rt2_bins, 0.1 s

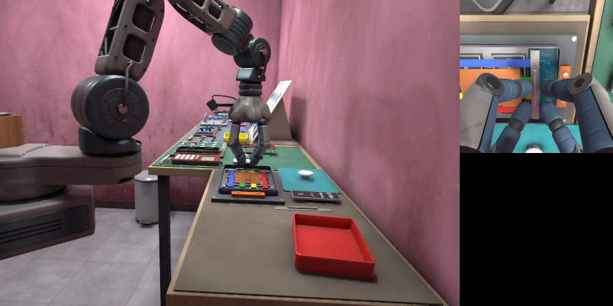R 537 -118 55, 0 -1 -100, 100 3 0, 22, tips 0 -21 158, 21 0 157, 0 20 157, -21 0 157. Base. Camera -26 -689 240, 64 74 -21, 76 -65 3

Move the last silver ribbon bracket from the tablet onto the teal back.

0 128 128 125 128 128 128 219 128 128 128 128 128 128 128 128 128 128 128 128 128 128 128
